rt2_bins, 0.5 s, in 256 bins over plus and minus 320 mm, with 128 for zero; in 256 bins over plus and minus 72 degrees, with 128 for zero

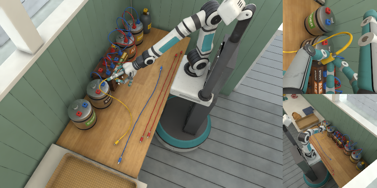R 499 331 348, 66 49 -57, 68 -72 17, 12, tips 0 -15 142, 100 -33 140, 6 12 143, -7 12 142, -110 -36 130. Base. Camera 66 958 1395, 20 -47 -86, -92 -38 0

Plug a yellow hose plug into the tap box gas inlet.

0 141 142 129 143 112 106 255 128 128 128 128 128 128 128 128 128 128 128 128 128 128 128 128 128 128
